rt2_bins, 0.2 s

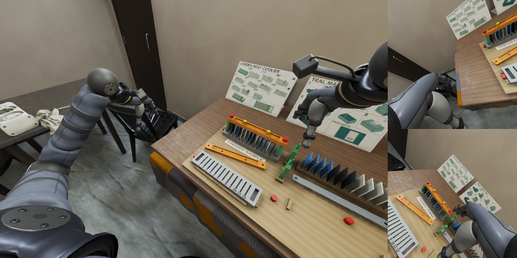R 492 -133 1155, 0 0 -100, 100 0 0, 96, tips 15 -12 123, 21 106 124, 4 106 125, -13 107 122, -28 104 102. L 485 371 1045, 0 0 -100, -100 0 0, 96, tips 15 12 123, 21 -106 124, 4 -106 125, -13 -107 122, -28 -104 102. Base. Head 21 41. Camera 129 30 1396, 70 27 -66, 36 -93 0

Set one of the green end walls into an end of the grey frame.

0 128 128 128 128 128 128 0 128 128 128 128 128 128 128 128 128 128 128 128 128 128 128 128 128 128 128 128 128 0 128 128 128 128 128 128 128 128 128 128 128 128 128 128 128 132 128 116 128 128
